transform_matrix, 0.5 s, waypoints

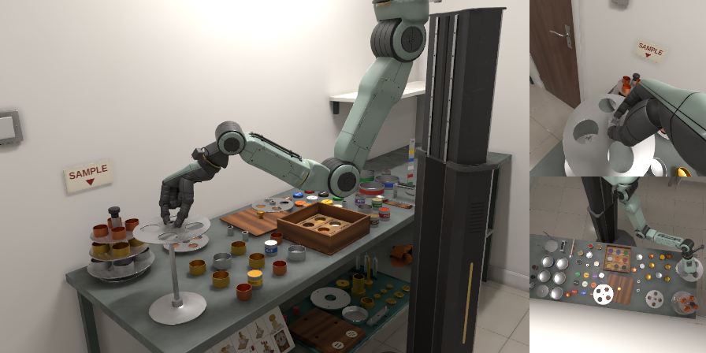R 726 66 230, 26 26 -93, 71 -70 0, 9, tips 20 37 149, 21 76 151, 9 54 76, -14 52 67. Camera 683 1171 657, -17 -94 -28, -98 19 -4
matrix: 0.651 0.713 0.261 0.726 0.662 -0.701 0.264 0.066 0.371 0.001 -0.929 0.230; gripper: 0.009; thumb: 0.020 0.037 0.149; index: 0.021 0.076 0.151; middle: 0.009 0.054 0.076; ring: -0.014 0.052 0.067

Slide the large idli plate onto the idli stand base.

matrix: 0.649 0.715 0.260 0.731 0.663 -0.699 0.269 0.120 0.374 -0.002 -0.927 0.220; gripper: 0.000; thumb: 0.022 0.051 0.145; index: 0.023 0.062 0.146; middle: 0.008 0.054 0.076; ring: -0.014 0.052 0.068
